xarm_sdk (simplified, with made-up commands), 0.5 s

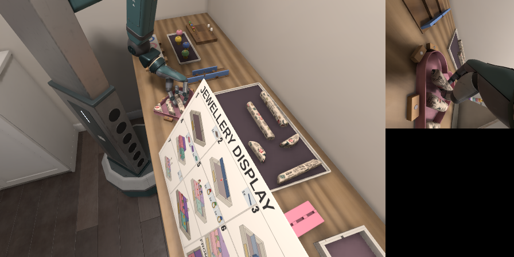R 27 -393 893, -45 -34 -83, 53 -84 5, 8, tips 15 32 124, 15 65 125, 7 45 63. Base. Camera -379 -699 1396, 51 31 -80, 50 -87 -2
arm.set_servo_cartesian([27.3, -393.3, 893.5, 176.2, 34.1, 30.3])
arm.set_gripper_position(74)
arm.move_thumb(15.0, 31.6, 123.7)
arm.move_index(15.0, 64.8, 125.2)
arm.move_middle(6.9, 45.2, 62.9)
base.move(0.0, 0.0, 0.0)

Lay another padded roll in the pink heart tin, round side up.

arm.set_servo_cartesian([17.5, -383.4, 884.3, 178.0, 34.6, 30.7])
arm.set_gripper_position(0)
arm.move_thumb(15.5, 39.6, 121.7)
arm.move_index(16.4, 56.4, 122.9)
arm.move_middle(6.8, 45.4, 63.0)
